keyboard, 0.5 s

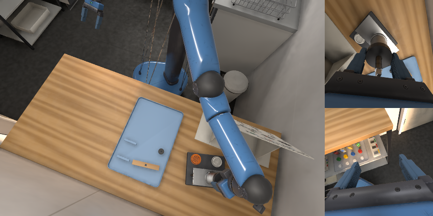R -383 797 799, -37 71 -61, -85 1 52, 94. L 273 689 -62, 0 100 0, -86 0 -50, 59. Base. Camera 1761, 6 95 32, 100 -6 0

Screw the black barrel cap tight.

L> q3 z11
